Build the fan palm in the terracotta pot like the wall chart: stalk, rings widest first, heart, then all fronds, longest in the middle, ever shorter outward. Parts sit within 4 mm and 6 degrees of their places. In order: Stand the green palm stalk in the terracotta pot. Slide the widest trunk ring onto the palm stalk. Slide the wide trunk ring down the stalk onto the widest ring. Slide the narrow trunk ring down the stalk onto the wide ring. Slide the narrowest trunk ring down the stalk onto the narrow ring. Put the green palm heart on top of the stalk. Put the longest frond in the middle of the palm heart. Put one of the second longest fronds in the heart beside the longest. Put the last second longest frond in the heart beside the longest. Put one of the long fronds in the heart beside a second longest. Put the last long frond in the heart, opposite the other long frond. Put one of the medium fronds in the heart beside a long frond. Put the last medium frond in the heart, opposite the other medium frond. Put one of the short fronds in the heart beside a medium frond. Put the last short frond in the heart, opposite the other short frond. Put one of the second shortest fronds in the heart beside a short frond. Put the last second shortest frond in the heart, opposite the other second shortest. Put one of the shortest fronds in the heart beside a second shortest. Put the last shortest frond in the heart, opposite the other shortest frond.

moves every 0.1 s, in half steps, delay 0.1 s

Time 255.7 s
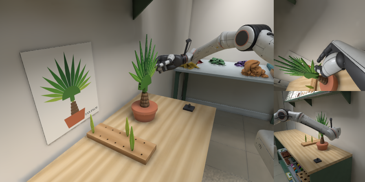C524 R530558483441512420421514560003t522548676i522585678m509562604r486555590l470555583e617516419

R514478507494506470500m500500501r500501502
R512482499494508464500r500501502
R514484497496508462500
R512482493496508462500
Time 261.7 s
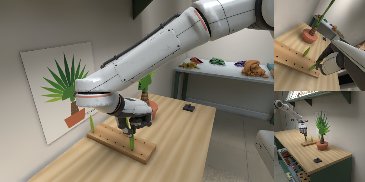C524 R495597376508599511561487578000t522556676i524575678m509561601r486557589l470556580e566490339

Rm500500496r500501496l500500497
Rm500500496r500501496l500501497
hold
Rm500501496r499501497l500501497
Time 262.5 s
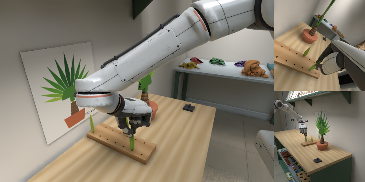C524 R495597376508599511561487578000t521556676i524575678m509563590r486559580l469559573e565490339

hold
R502478502r499502499
R502458502500498500500
R502458506502490496500
R503470512505480490500
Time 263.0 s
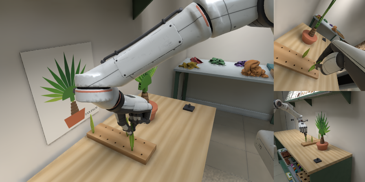C524 R495592376508599511560487579000t521556676i524575678m509565589r486561579l469560572e567488339

R501476516507472486500
R501476518507470482500
R501476520507470482500
R499476520507470482500
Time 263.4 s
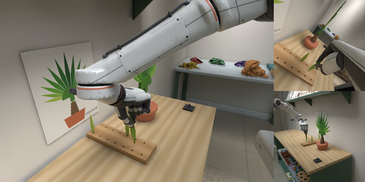C524 R495587379514598516545479587000t521556676i524575678m509565589r485561579l469560572e569486338

R499476520507470482500
R499476522509470479500
R499476522509470479500
R499476522509470479500
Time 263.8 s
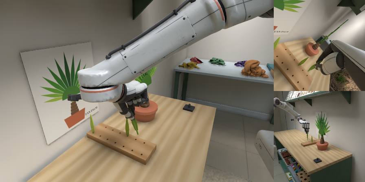C524 R495581385525593526517469594000t521556676i524575678m509565589r485561579l469560572e571485337

R499476522509472479500
R497476522509472479500
R495476522509472479500
R495476522509472477500
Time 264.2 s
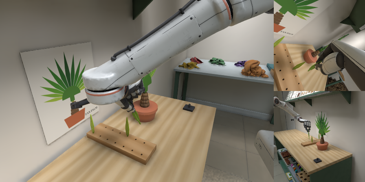C524 R495576390532587538491463592000t521556676i524575678m509565589r485561579l469560572e573482337

R495476522511474477500
R495476522511474477500
R495476520509474477500
R495476520509472477500
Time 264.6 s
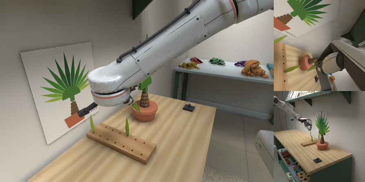C524 R493571395537578550468460586000t521556676i524575678m509565589r485561579l469560572e575481337

R495476522511472477500
R495478520511474477500
R495480520511476477500
R495480518510476475500
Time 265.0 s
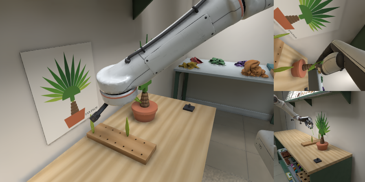C524 R491565401539566564442463573000t521556676i524575678m509565589r485561579l469560572e577478338

R495480518510474475500
R495480518510474475500
R497480518510476475500
R499484518509478477500
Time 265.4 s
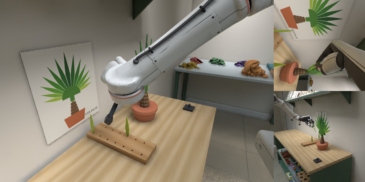C524 R490560405537552577423471557000t521556676i524575678m509565589r485561579l469560572e580476338

R503490518507482482500
R505494518505488488500
R511504521504494494500
R516510525
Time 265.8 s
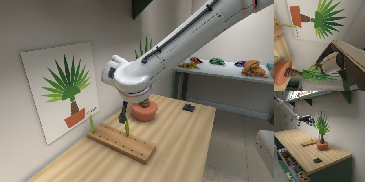C524 R489558410534542584413480545000t521556676i524575678m509565589r485561579l469560572e583474340

R513508519
hold
hold
hold
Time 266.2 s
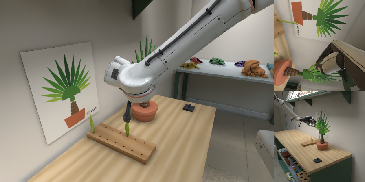C524 R491559413533541585412481544000t521556676i524575678m509565589r485561579l469560572e584474341

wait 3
R504498502
R506496506
R509494509
R507498510
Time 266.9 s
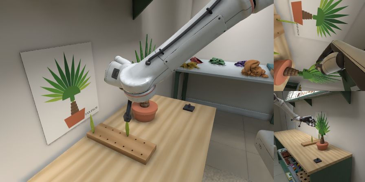C524 R491559414533541585412481544000t521556676i524575678m509565589r485561579l469560572e584473341

R506500506
R506502506
R506500506
R504502506
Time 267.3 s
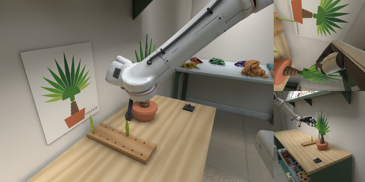C524 R492559415533541585412481544000t521556676i524575678m509565589r485561579l469560572e584473342

R504502506
R506502508
R506502508
R506502508
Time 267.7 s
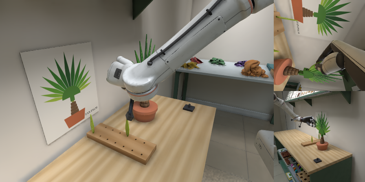C524 R493560417533541585412481544000t521556676i524575678m509565589r485561579l469560572e584473342

R507504510
R507504510
R507504510
R509504509
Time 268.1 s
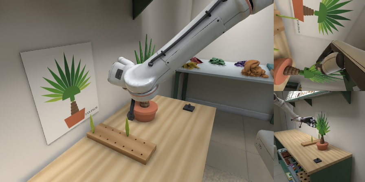C524 R494561418533541585412481544000t521556676i524575678m509565589r485561579l469560572e584473343

R506502508
R504500504
hold
hold
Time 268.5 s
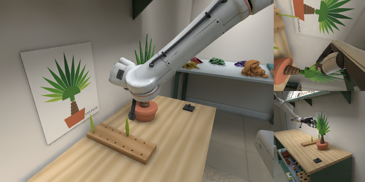C524 R495562420533541585412481544000t521556676i524575678m509565589r485561579l469560572e584473344

hold
hold
Ri502485495
Rt501507498i501493498
Rt500499500i501500500
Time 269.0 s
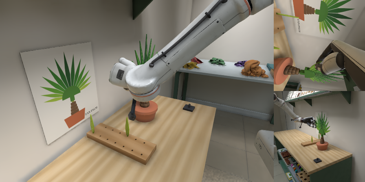C524 R495562420533541585412481544000t521556676i523575678m509565589r485561579l469560572e584473344

Ri500501500
Rt500499500i500502500
Rt500498500
Rt500497500i499503500
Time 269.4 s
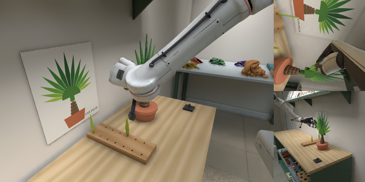C524 R495562420533541585412481544000t521554676i523577679m509564589r485561579l469560572e584473344

Rt500496499i499504499
Rt500498500i499505500m500500503r500499502l500499502
Rm500496506r500500505l501497507
Rt501499501i500503501m500498511r500499506l501498505
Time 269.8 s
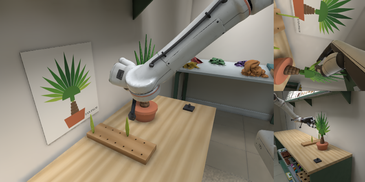C524 R495562420533541585412481544001t521550676i523581678m509565589r485561580l469559573e584473344

R497486490t501498500i500503500m500499505r501495507l501498507
R488470475t500498500m499500503r500496506l501499506
R482460467498500504500m499500503r500499506
R480462467496504506500r500501505
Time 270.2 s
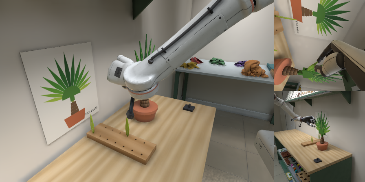C524 R493558416533541585412480544003t521548676i523585678m509562598r486556590l469556582e585472343

R480472473495510514500m500500503r500500503l501500502
R483488479493516522500m500500503
R483500487492518529500m500500503
R483504489490520531500m500500503
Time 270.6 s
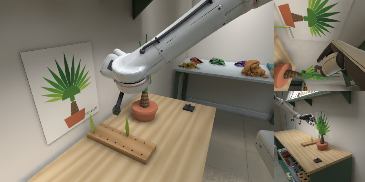C524 R489554411534548581418473550004t521548676i523586678m509562602r486557594l470556585e584473340

R481506491490520531500m500500502
R480508493490520531500
R480510495490520531500m500500501
R480512497492520531500
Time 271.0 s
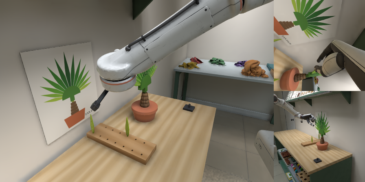C524 R483557408532564570437460566004t521548676i523586678m509562605r486557594l470556585e579477340

R480516497492520531500
R478518497492520531500
R478518499492520531500
R480518499490520531500
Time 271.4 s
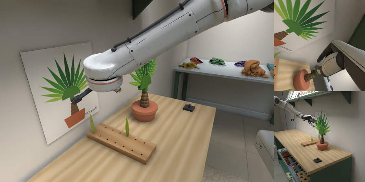C524 R478561406526576560459452578004t521548676i523586678m509562605r486557594l470556585e573482340

R478518501492520529500
R478520501492522529500
R478522499492522531500
R478522499492520531500
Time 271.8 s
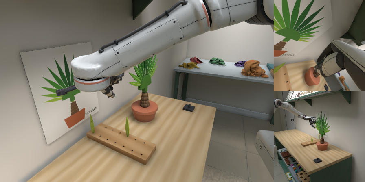C524 R472567406517585551484452586004t521548676i523586678m509562605r486557594l470556585e568488341

R476522501492520531500
R476522501492522531500
R478524499492522529500
R478524499492522529500
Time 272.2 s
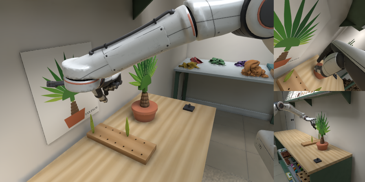C524 R466571405506590544506456589004t521548676i523586678m509562605r486557594l470556585e563494342

R476524501492522531500
R478524501492522531500
R478524501492522529500
R476524500492522529500
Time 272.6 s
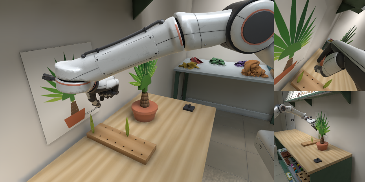C524 R459578404491592538534467588004t521548676i523586678m509562605r486557594l470556585e558502343

R476526500492522529500
R478526499492522529500
R478524501492522529500
R480522499492520527500
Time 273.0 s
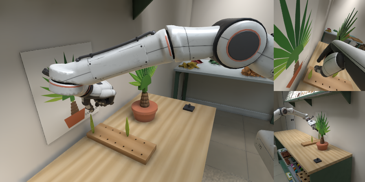C524 R452584404478591535555482582004t521548676i523586678m509562605r486557594l470556585e554510344

R484520499493516522500
R488512499495512516500
R494506500497506508500
hold
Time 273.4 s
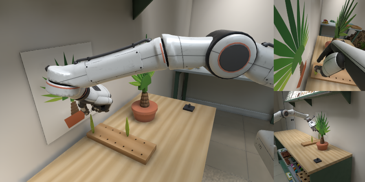C524 R448588404469589534566494575004t521548676i523586678m509562605r486557594l470556585e551516345

hold
hold
R504500500
R504514500
